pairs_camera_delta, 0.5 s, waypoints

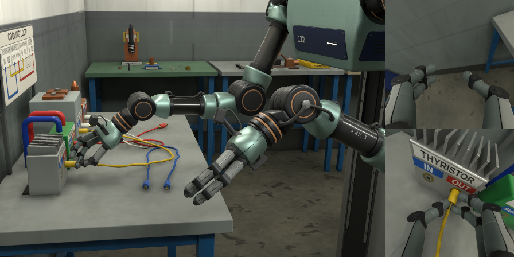R -320 92 1238, -75 66 1, -48 -55 69, 7, tips 0 -9 145, 12 23 147, -12 8 142. L 3 106 750, -76 63 -16, -13 11 99, 49, tips 0 34 145, 12 -33 146, -12 -32 146. Base. Camera 487, 1 -96 -27

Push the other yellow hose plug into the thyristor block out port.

R: position x=+4 y=+1 z=-1 rotation rx=-0.3 ry=-0.4 rz=+0.9 grip=-7 thumb thumb_x=+0 thumb_y=+14 thumb_z=-7 index index_x=+0 index_y=+0 index_z=+0 middle middle_x=+0 middle_y=-19 middle_z=-10 | L: position x=-5 y=+3 z=+0 rotation rx=+0.0 ry=+0.1 rz=-0.2 grip=-1 thumb thumb_x=+0 thumb_y=+0 thumb_z=+0 index index_x=+0 index_y=+0 index_z=+0 middle middle_x=+0 middle_y=+0 middle_z=+0 | base forward=+1 left=+0 turn_left=+0.1
